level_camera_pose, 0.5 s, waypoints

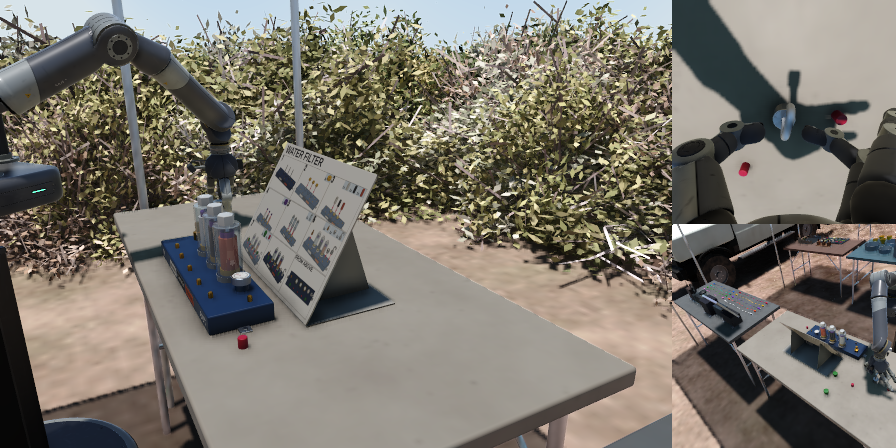R -357 464 1605, 0 100 0, -32 0 95, 45, tips 0 -35 158, 30 125 157, 0 33 160, -30 123 159. Base. Camera 518, -1 31 95, 100 2 0
R411616651500600500468500595045t500500500i500500500m500500500r500500500 B500500500

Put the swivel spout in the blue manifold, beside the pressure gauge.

R411626651500600500468500595045r500502498
